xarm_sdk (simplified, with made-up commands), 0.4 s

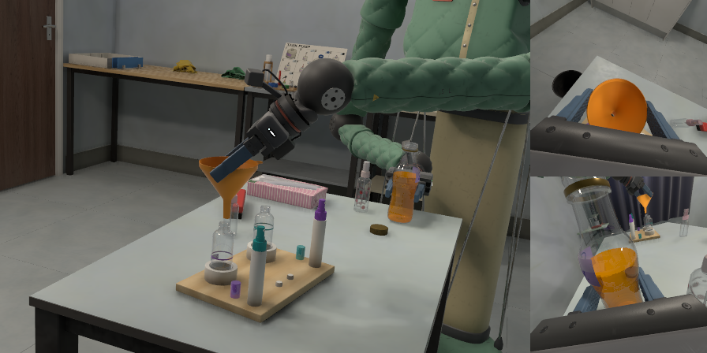R 443 74 72, 92 36 -14, 36 -93 0, 58. L 1050 71 214, 43 -58 -70, -81 -59 0, 88. Base. Camera 1727 756 449, -73 -64 -25, -67 73 9
right.set_servo_cartesian([442.8, 74.4, 72.3, -178.6, -82.1, 19.9])
right.set_gripper_position(444)
left.set_servo_cartesian([1050.0, 71.4, 214.1, -179.8, -45.9, -53.8])
left.set_gripper_position(683)
base.move(0.0, 0.0, 0.0)

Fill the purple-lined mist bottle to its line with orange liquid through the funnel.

right.set_servo_cartesian([442.6, 74.4, 72.7, -178.7, -82.1, 20.0])
right.set_gripper_position(416)
left.set_servo_cartesian([1050.7, 70.5, 210.7, -179.8, -45.9, -53.8])
left.set_gripper_position(665)
